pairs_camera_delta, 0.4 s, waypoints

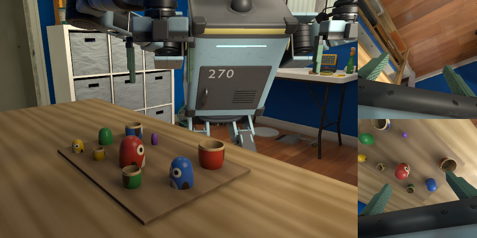R -38 -90 601, 0 96 28, 100 -2 5, 110. L 427 -136 750, 0 96 28, 100 -2 6, 110. Base. Camera 281, 0 -96 -28

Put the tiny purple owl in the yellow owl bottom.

R: position x=-5 y=+15 z=+20 grip=-41 | L: position x=+0 y=+0 z=+0
